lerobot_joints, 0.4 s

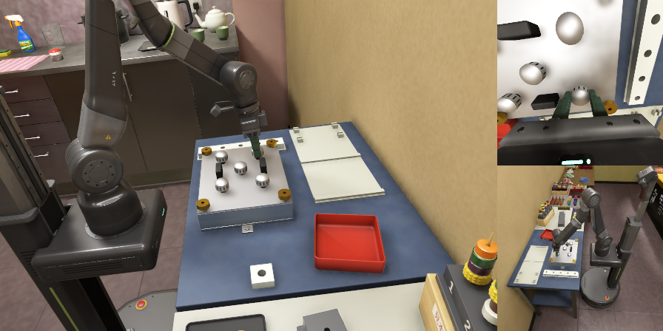R joints -28 28 103 -5 42 34, 471 129 89, 12 0 -99, 4 100 0, 34. Torso joints 500. Base. Camera 438 -750 608, 0 84 -54, 99 -7 -10
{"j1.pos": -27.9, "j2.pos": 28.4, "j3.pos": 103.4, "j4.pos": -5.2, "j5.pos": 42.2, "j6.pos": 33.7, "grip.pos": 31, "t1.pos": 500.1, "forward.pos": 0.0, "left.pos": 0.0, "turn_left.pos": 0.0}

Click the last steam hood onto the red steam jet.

{"j1.pos": -27.9, "j2.pos": 28.6, "j3.pos": 103.6, "j4.pos": -5.2, "j5.pos": 41.9, "j6.pos": 33.6, "grip.pos": 45, "t1.pos": 500.9, "forward.pos": 0.0, "left.pos": -0.1, "turn_left.pos": 0.0}
